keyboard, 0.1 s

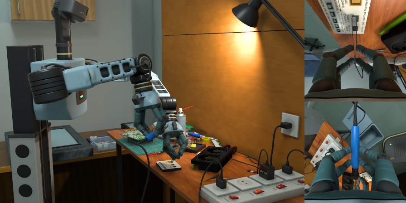R 0 290 1079, 20 96 -18, -91 25 32, 13, tips 19 -14 131, 19 15 130, -19 15 130, -19 -16 130. L 93 445 1317, 16 82 -55, 96 0 28, 4, tips 19 9 131, 19 -11 131, -19 -8 131, -19 8 131. Base. Camera 517, 0 17 99, 100 1 0

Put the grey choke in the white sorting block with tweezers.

R> x13 L> d1 f1 s1 x4
